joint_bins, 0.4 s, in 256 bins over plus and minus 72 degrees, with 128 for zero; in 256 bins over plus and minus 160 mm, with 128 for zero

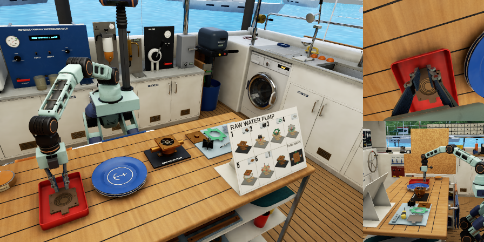R joints 32 60 2 52 -2 68 -30, 604 -341 27, 1 0 -100, 0 100 0, 23. Torso joints 238. Base. Camera 1418 -263 745, -75 43 -50, 47 88 5

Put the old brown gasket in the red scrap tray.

128 128 128 128 128 128 128 70 128 128 128 128
